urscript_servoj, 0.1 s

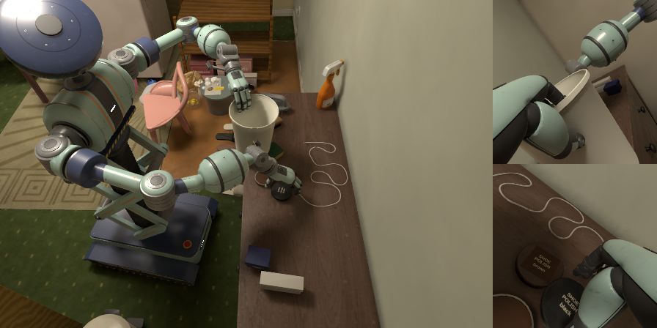R joints 87 13 -93 57 68 -58 41, 729 -44 43, -7 -1 -100, 98 19 -7, 89, tips 15 -6 124, 21 96 127, 4 100 126, -13 100 122. L joints 83 67 -74 115 108 -37 -18, 532 161 211, 23 -39 -89, -47 76 -46, 0, tips 15 -41 123, 21 -57 124, 3 -50 125, -13 -51 122. Torso joints 307. Camera 769 -703 1043, -15 59 -80, 98 21 -3
servoj([1.5245, 0.2248, -1.6248, 1.0031, 1.1913, -1.0140, 0.7088]) # right
rq_move(18) # right
set_thumb([0.015, -0.006, 0.124]) # right
set_index([0.021, 0.096, 0.127]) # right
set_middle([0.004, 0.100, 0.126]) # right
set_ring([-0.013, 0.100, 0.122]) # right
servoj([1.4561, 1.1648, -1.2903, 1.9996, 1.8880, -0.6493, -0.3101]) # left
rq_move(255) # left
set_thumb([0.015, -0.041, 0.123]) # left
set_index([0.021, -0.057, 0.124]) # left
set_middle([0.003, -0.050, 0.125]) # left
set_ring([-0.013, -0.051, 0.122]) # left
set_torso([0.307])

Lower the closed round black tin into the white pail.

servoj([1.5154, 0.2136, -1.6239, 0.9804, 1.1901, -1.0035, 0.6991]) # right
rq_move(17) # right
set_thumb([0.015, -0.007, 0.124]) # right
set_index([0.021, 0.100, 0.125]) # right
set_middle([0.004, 0.100, 0.125]) # right
servoj([1.4552, 1.1662, -1.2893, 2.0015, 1.8886, -0.6460, -0.3115]) # left
set_thumb([0.012, -0.058, 0.115]) # left
set_index([0.020, -0.047, 0.120]) # left
set_middle([0.005, -0.041, 0.119]) # left
set_ring([-0.012, -0.050, 0.121]) # left
